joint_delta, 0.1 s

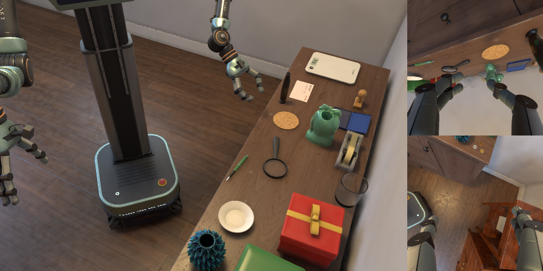R joints 38 6 87 15 -105 26, 645 -242 303, 34 14 -93, 88 -40 26, 126, tips 0 -75 146, 12 74 147, -12 74 147. L joints -53 53 118 -34 -45 2, 337 486 127, 71 38 -60, -38 92 13, 42, tips 0 30 145, 12 -29 147, -12 -29 147. Torso joints 847. Camera 1225 7 964, -65 20 -73, 30 95 0

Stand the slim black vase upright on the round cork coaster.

L515509513582413554501t500500500i500500500m500500500
